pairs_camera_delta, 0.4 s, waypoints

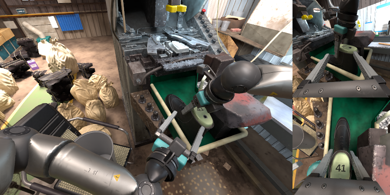R 175 47 481, -12 40 91, 96 -19 21, 56. L 126 77 390, 57 -46 68, 81 47 -35, 80. Camera 1347, 0 -74 -68

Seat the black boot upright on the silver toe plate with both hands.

R: position x=-1 y=+0 z=+0 rotation rx=+0.0 ry=-0.3 rz=+0.2 grip=-9 | L: position x=+36 y=+22 z=+18 rotation rx=+0.1 ry=-1.1 rz=-1.0
